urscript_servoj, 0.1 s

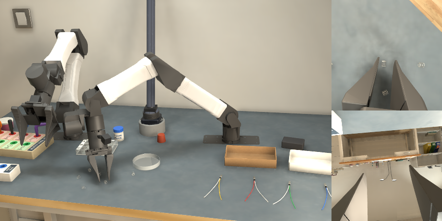R joints 1 -38 148 10 89 -4, 356 -296 121, 86 3 -51, -7 100 -6, 75. L joints 62 51 62 65 115 -94, 383 -77 21, 39 17 -91, 41 -91 0, 26. Camera 1436 312 669, -91 -16 -37, -15 99 -5
servoj([0.0207, -0.6578, 2.5862, 0.1809, 1.5604, -0.0782]) # right
rq_move(0) # right
servoj([1.0903, 0.8893, 1.0846, 1.1372, 2.0072, -1.6401]) # left
rq_move(167) # left

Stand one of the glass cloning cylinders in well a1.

servoj([1.0903, 0.8893, 1.0976, 1.1356, 1.9971, -1.6472]) # left
